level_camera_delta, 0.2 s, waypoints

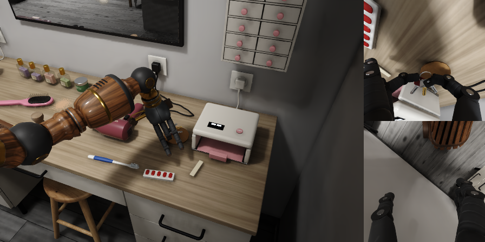R 40 706 -170, 0 100 0, -41 0 91, 126, tips 0 -75 145, 23 74 147, 0 74 147, -23 74 147. L -55 657 681, 26 97 2, -34 7 94, 21, tips 0 23 129, 23 -96 135, 0 -16 130, -23 -91 139. Camera 1492, 0 66 75, 100 0 0

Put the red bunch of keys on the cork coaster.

R500500500 L501521545501508503486t500497499i500500500m500505498r500495496
